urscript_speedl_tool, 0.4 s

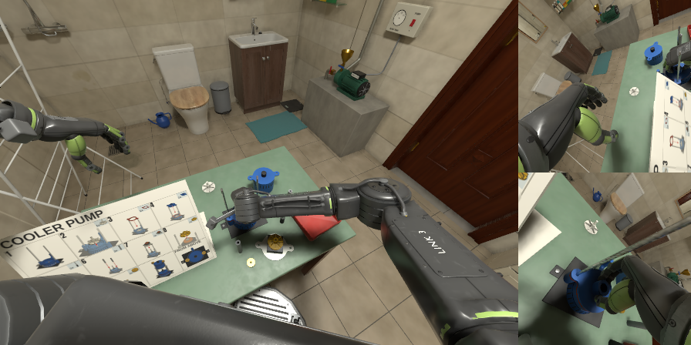R -55 595 319, 14 99 6, -41 1 91, 25, tips 15 25 124, 24 65 126, 7 65 125, -10 40 64, -21 39 57. L -375 324 315, 0 100 -1, -43 0 -90, 60, tips 15 -9 125, 21 -85 126, 4 -84 125, -12 -85 122, -27 -87 109. Base. Head 11 50. Camera 662, 0 77 64, 100 0 0

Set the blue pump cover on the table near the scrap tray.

speedl(in_tool([-0.004, 0.001, -0.025, 0.00, 0.00, 0.00]), a=5) # right
rq_move(229) # right
set_thumb([0.002, 0.011, -0.004]) # right
set_index([-0.003, -0.008, -0.004]) # right
set_middle([-0.001, -0.004, -0.002]) # right
set_ring([0.000, 0.000, -0.010]) # right
set_little([0.002, 0.003, -0.006]) # right
speedl(in_tool([0.000, 0.000, 0.000, 0.00, 0.00, 0.00]), a=5) # left
rq_move(95) # left
set_thumb([0.000, 0.000, 0.000]) # left
set_index([0.000, 0.000, 0.000]) # left
set_middle([0.000, 0.000, 0.000]) # left
set_ring([0.000, 0.000, 0.000]) # left
set_little([0.000, 0.000, 0.000]) # left
set_base([0.000, 0.000, 0.000])
set_head([0.00, 0.00])
